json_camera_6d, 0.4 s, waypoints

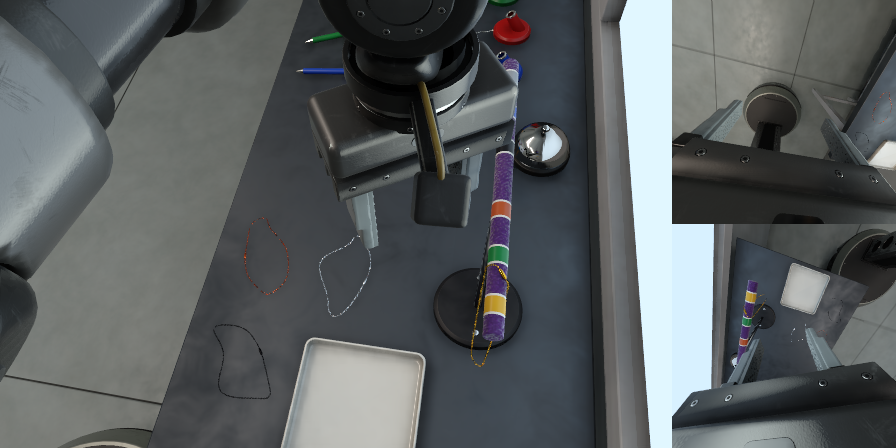R 55 -8 430, 12 54 83, -94 33 -8, 60. L -474 -137 721, 11 54 83, 97 11 -20, 110. Camera 713, -11 -54 -83
{"right": {"position": [0.055, -0.008, 0.430], "rotation": [0.319, 0.773, -0.549, -0.941, 0.329, -0.083], "gripper": 0.060}, "left": {"position": [-0.474, -0.137, 0.721], "rotation": [0.196, -0.835, 0.514, 0.974, 0.107, -0.198], "gripper": 0.110}}

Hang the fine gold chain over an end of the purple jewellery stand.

{"done": true}
